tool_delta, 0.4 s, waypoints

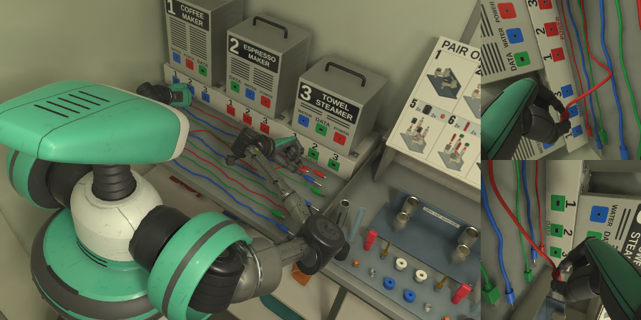R 206 887 858, 73 63 -28, 33 4 94, 2, tips 15 35 125, 16 60 126, 7 45 63, -10 43 56, -22 42 51. L -181 875 1147, -26 59 77, -96 -13 -23, 2, tips 15 -35 124, 16 -58 126, 7 -45 63, -10 -43 56, -22 -41 51. Base. Camera 983, 3 71 71, 100 -4 0

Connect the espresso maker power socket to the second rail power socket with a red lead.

R487498484487498486498t501511497i502489497m500500500r500500500l500500500 L529438464524495526498t502481493i502519492m500500501r500500499l501500501 B500500500
